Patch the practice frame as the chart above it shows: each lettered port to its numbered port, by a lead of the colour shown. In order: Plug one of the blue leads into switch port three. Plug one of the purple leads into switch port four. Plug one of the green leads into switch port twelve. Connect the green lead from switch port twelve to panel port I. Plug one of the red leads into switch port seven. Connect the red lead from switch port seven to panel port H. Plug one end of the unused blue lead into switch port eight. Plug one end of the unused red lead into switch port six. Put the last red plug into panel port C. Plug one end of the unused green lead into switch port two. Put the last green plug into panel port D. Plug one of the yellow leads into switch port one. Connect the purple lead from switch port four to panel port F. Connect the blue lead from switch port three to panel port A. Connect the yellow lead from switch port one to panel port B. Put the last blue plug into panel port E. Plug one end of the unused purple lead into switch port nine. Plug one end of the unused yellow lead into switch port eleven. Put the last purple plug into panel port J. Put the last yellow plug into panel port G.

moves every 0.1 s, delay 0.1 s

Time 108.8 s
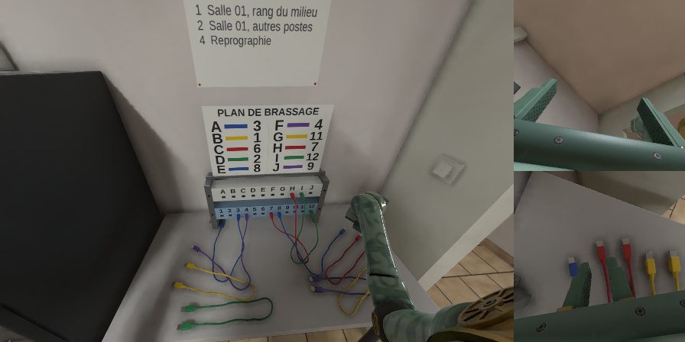C532 R606645366534590528564500423024e574615282 L404537232515401507577507436110e435616173 E475532

R505522504500502500500
R505521504
R504516503501501500500
R502508501
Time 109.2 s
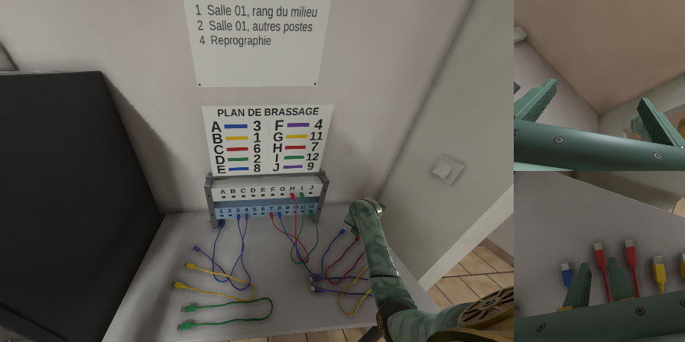C532 R608654367535590527562500422024e576614282 L404537232515401507577507436110e435616173 E475532

hold
R500500500500500500500
hold
hold
hold
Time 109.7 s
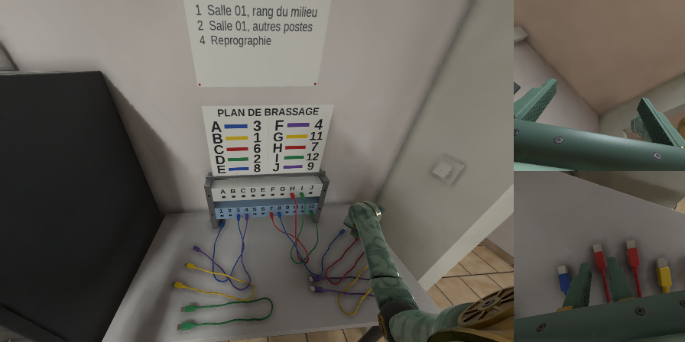C532 R609656368535590528562501421024e576614282 L404537232515401507577507436110e435616173 E475532

R500501500
R501503500500501500500
R502505500
R501505501500501500500
R501505501
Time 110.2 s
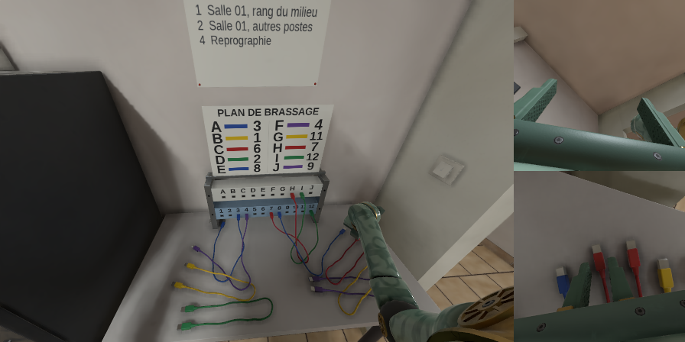C532 R609658368535590527561500421024e577614282 L404537232515401507577507436110e435616173 E475532

R501504501
R501504500
R501504500
R501505500
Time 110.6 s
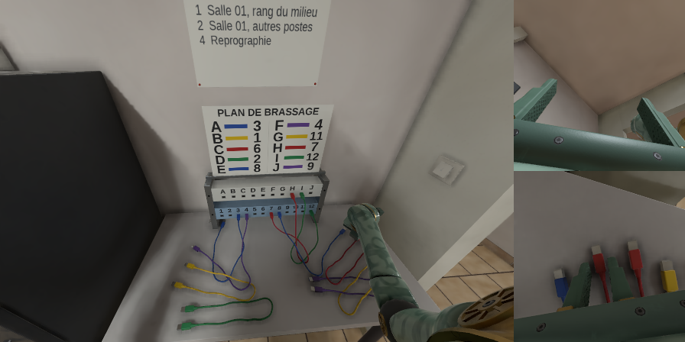C532 R609659368535590527560500420024e577614282 L404537232515401507577507436110e435616173 E475532

R500505500
R500503500e504499500
hold
hold
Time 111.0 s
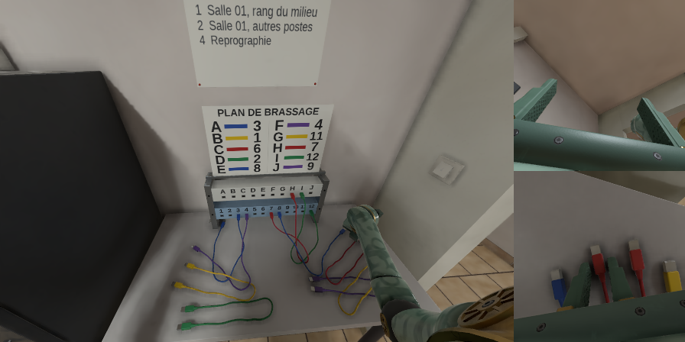C532 R610661368535590527560500420024e578614282 L404537232515401507577507436110e435616173 E475532

R500499500500500500476
hold
hold
hold
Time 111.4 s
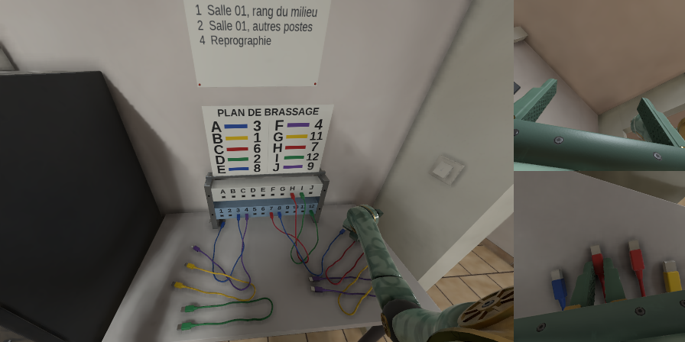C532 R610661368535590527560500420013e578614282 L404537232515401507577507436110e435616173 E475532

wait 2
R500489500500499500500
R500476499501498499500
R499461499501493499500
R497451498501488498500
